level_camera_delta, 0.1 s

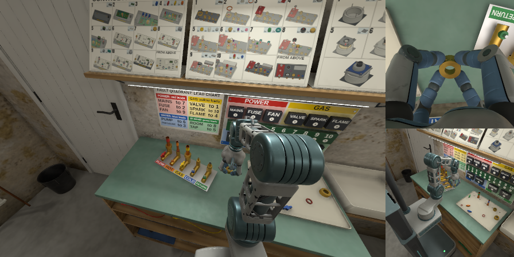R 191 602 433, 0 100 0, -42 0 91, 28, tips 0 -23 157, 24 0 157, 0 24 157, -23 0 157. Base. Camera 735, 0 61 79, 100 0 0

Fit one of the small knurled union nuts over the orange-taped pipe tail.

R448490520500504500485t500513494i480500490m500480490r521500489 B500500500
